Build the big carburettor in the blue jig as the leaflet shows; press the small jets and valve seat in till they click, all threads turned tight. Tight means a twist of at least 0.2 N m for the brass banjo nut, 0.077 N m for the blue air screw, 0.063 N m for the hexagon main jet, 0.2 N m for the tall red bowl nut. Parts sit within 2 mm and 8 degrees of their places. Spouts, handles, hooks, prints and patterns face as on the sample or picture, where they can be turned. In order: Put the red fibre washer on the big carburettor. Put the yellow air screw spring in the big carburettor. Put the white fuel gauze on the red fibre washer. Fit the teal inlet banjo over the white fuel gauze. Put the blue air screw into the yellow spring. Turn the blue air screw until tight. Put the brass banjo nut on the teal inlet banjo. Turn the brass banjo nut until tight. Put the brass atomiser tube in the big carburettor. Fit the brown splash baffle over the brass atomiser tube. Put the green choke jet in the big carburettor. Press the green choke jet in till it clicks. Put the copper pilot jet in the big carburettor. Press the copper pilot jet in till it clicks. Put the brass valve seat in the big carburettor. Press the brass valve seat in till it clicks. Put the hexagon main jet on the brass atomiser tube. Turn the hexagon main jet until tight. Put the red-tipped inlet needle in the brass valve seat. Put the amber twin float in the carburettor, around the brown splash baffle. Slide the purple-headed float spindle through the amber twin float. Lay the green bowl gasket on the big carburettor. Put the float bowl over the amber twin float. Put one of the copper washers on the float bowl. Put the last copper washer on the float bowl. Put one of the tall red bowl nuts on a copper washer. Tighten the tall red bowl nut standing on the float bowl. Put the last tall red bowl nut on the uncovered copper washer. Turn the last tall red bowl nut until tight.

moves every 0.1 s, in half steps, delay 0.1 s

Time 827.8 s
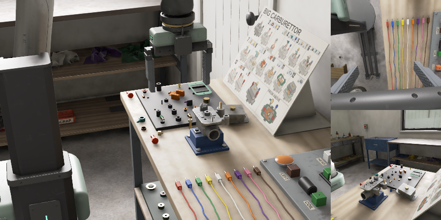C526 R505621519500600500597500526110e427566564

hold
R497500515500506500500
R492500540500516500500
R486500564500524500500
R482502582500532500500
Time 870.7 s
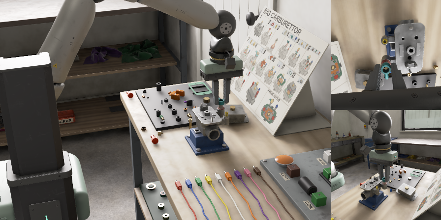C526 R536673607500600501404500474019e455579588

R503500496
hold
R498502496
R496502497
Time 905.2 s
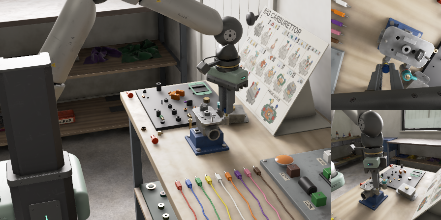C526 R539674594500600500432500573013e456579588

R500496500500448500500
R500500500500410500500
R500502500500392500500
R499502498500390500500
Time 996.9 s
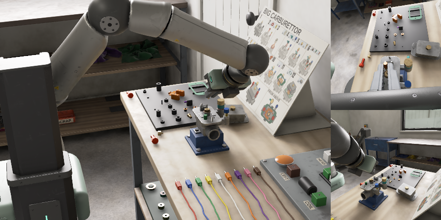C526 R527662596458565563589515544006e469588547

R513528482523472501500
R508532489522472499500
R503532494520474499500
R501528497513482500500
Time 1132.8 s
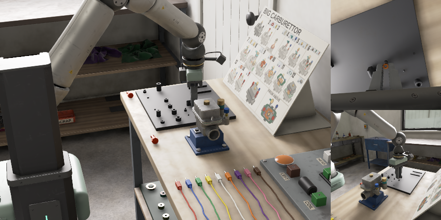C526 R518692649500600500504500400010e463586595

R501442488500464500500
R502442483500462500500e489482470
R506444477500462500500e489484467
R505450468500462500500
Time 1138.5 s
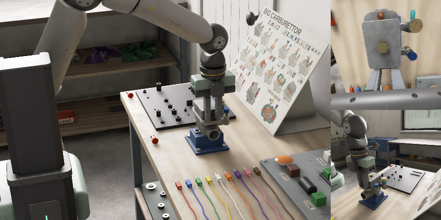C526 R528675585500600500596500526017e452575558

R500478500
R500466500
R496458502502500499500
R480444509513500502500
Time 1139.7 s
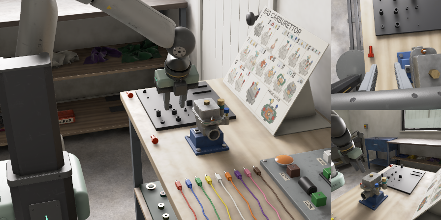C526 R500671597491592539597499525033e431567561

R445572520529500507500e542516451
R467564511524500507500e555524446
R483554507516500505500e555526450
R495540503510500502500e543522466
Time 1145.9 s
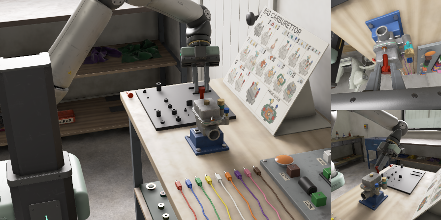C526 R522664608500573432600500501018e463584590

R498510501
R500510500
R500506500
R500504500
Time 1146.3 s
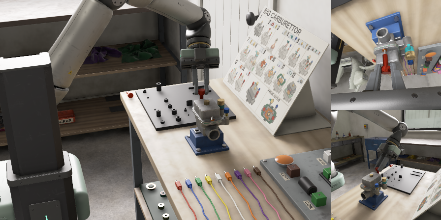C526 R522666608500573432600500501018e463585590

R501506502
R501506502
R500506500
hold
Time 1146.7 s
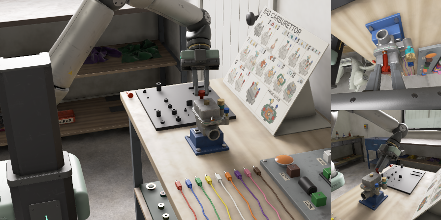C526 R522667608500573432600500500018e464585590

hold
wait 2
R500502500
hold
R500500500498500501510
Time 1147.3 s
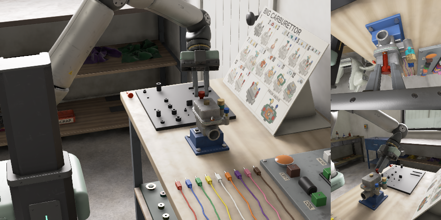C526 R522668608500573432600500501018e464585590

R500498500498500501509
R501498502500500500500
hold
hold
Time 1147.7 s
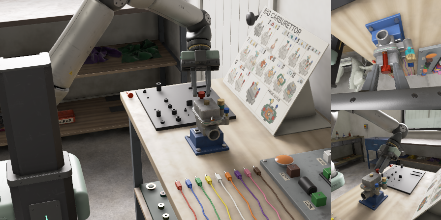C526 R522667608500573432600500501027e464585591

R500500500
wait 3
R500494500504500500500
R500490500511500499500
R500492500521500500500
R500498500530500500500
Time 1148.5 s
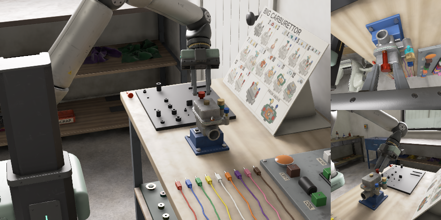C526 R522666608501576435600500501027e463584589

R500500500534500500500
R498500501537500501500
R498502501535500502500
R500502500534500500500e478482459
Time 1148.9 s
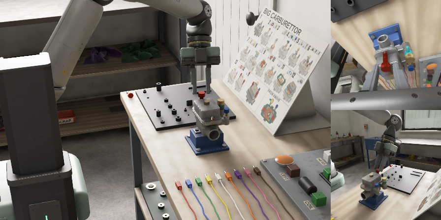C526 R522666608500589455600500501027e457579581

R501502502534500500500
R500502500535500502500
R500502500537500501500
R500502500534500500500
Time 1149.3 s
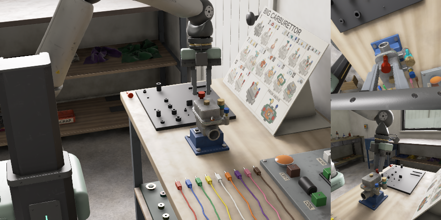C526 R522666608500598479600500501027e453575573

R500504500525502500500
R501508502516502501500
R501504502508500498500
hold
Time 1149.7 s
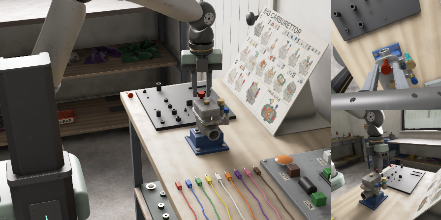C526 R522668608500600499600500500027e449573569

hold
hold
R499502498501458502500
R500502500501416502500
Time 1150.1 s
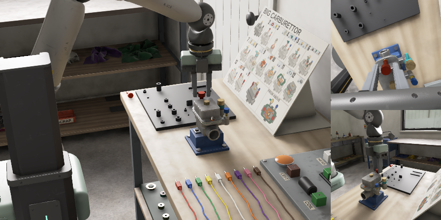C526 R522668609501600500600499500027e449573568

R501500497498400501500e512506480
R500500500499400498500
R500500500500400500500
R500500500500400500500
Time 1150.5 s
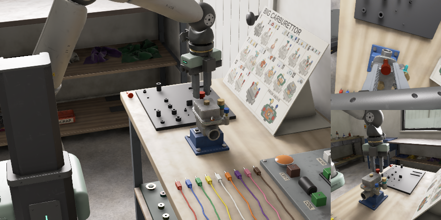C526 R522668608500600500577500564027e451574565

R500500500500400500500e512506476
R500500500500400500500
R500500500500400500500
R500500500500406500500
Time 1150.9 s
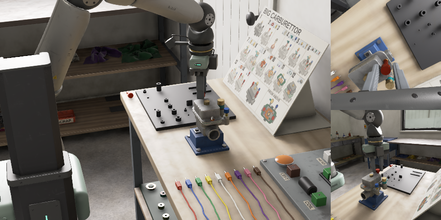C526 R522668608500600500511500599027e453576560

R500500500500442500500
hold
R500500500500498500500
hold
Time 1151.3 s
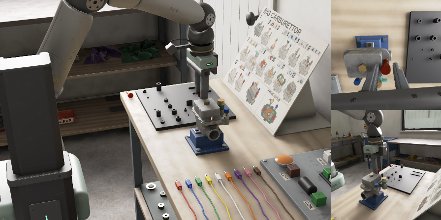C526 R522668608500600500467500594027e455577557

R500500500500500500491
R500500500500502500500
R500500500500512500491
R500500500500550500500
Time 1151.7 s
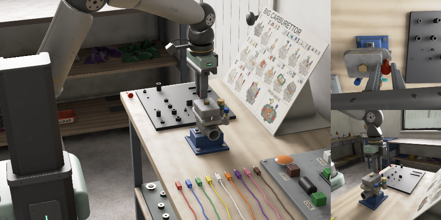C526 R522668608500600500468500595018e455577557

R500500500500586500492e489494517
R500500500500604500500
R500500500500606500500
R500500500500608500500
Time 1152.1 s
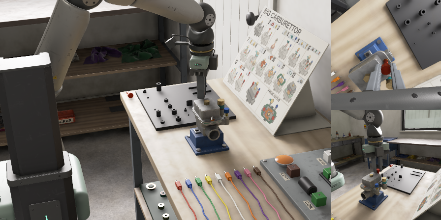C526 R522668608500600500532500595018e453575561

R500500500500608500500
R500500500500608500500e492496515
R500500500500606500500
R500500500500606500500
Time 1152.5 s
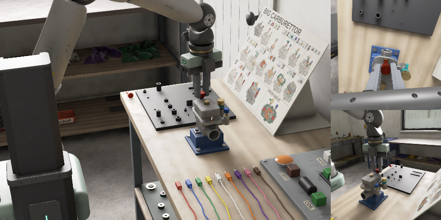C526 R522668608500600500591500542018e450574566

R500500500500608500500
R500502500500608500500
R500502500500608500500e495498512
R500502500500608500500
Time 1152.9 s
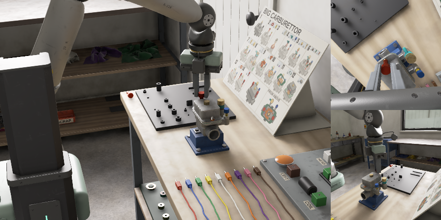C526 R522668608500600500593500462018e449573570

R500502500500606500500
R501502502500606500500
R500502500500608500500
R500502500500608500500e496498509
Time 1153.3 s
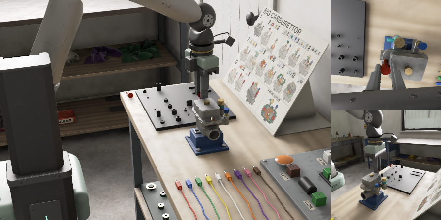C526 R522668608500600500526500404018e447573574

R500502500500608500500
R500502500500606500500
R500502500500606500500
R500502500500608500500
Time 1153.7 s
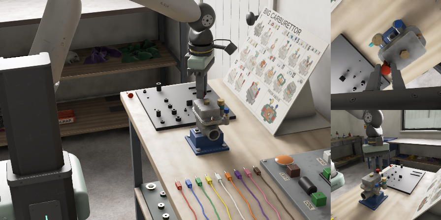C526 R522668608500600500457500410018e446572575

R500502500500608500500e497500506
R500502500500608500500
R500502500500608500500
R500502500500608500500
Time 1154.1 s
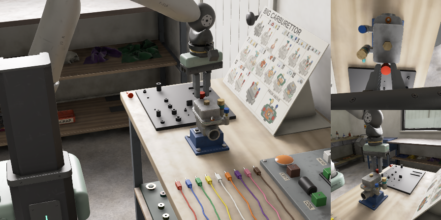C526 R522668608500600500405500470018e445572578

R500502500500606500500
R500502500500606500500
R500500500500600500500e498500505
R500500500500562500500
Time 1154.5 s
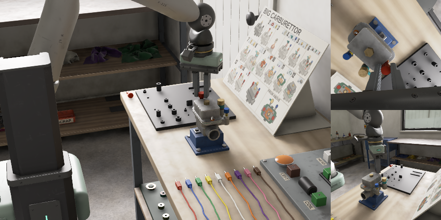C526 R522668608500600500412500548018e444572581

R500500500500522500500
hold
hold
R500500500500494500510
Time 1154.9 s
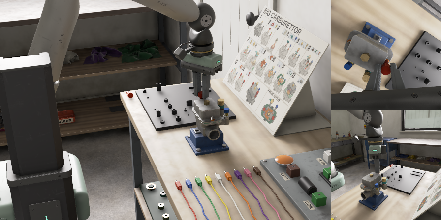C526 R522668608500600500423500563018e444572581

R500500500500484500509
R500500500500448500500
R500500500500410500500
R500500500500392500500
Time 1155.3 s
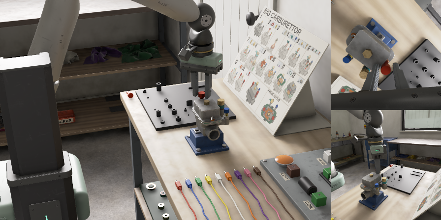C526 R522668608500600500408500539027e444572581

R500500500500390500500
R500500500500390500500e507500483
R500500500500390500500
R500500500500390500500
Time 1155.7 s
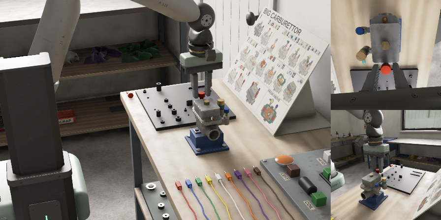C526 R522668608500600500409500458027e445572578

R499502503500390500500
R500502500500390500500
R500500500500390500500
R500500500500390500500e507502483
